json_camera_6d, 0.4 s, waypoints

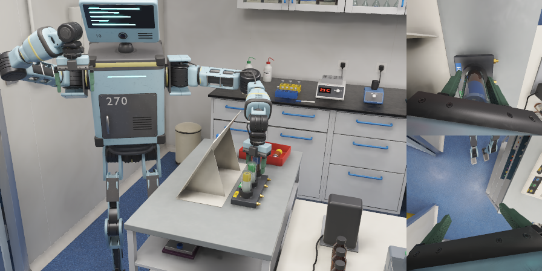R -481 -178 1581, -1 93 36, 99 -5 16, 110. L 224 142 1786, -1 93 37, 83 22 -52, 56. Base. Camera 840, 1 -93 -36
{"right": {"position": [-0.481, -0.178, 1.581], "rotation": [-0.162, -0.358, 0.919, 0.987, -0.049, 0.155], "gripper": 0.110}, "left": {"position": [0.224, 0.142, 1.786], "rotation": [0.561, -0.297, 0.773, 0.828, 0.216, -0.517], "gripper": 0.056}, "base": [0.000, 0.000, 0.000]}

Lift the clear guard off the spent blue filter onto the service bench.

{"right": {"position": [-0.482, -0.178, 1.581], "rotation": [-0.162, -0.359, 0.919, 0.987, -0.049, 0.155], "gripper": 0.110}, "left": {"position": [0.223, 0.142, 1.786], "rotation": [0.560, -0.294, 0.775, 0.828, 0.212, -0.518], "gripper": 0.066}, "base": [0.000, 0.000, 0.000]}
